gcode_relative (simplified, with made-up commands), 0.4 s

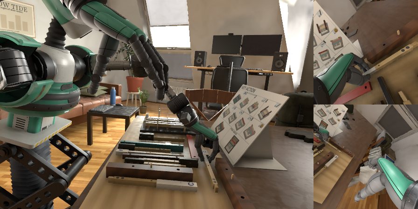R 418 -384 304, 1 0 -100, 100 -1 1, 96, tips 15 -12 123, 21 106 124, 4 106 125, -13 107 122, -28 104 102. L 644 -43 29, 5 0 -100, -100 -1 -5, 7, tips 15 -36 124, 24 -58 126, 7 -58 125, -10 -40 63, -21 -40 57. Base. Camera 486 -734 352, -4 98 -20, 100 5 5

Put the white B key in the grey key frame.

T2 G91 G1 X-1.0 Y6.8 Z63.5 A0.0 B0.0 C-1.0 S0.0
T2 M100 (middle) -0.7 1.3 -0.5
T2 M100 (ring) 0.1 0.1 -2.3
T2 M100 (little) -0.5 -0.3 -2.3
